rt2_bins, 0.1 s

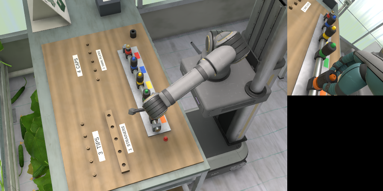R 392 166 106, 0 0 -100, -45 -89 0, 23, tips 13 21 105, 19 57 105, 5 55 105. Base. Camera 626 767 1135, -17 -54 -82, -95 30 0

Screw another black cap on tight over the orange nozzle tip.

0 128 128 128 127 128 121 230 128 128 128 128 128 128 128 128 128 128 128 128
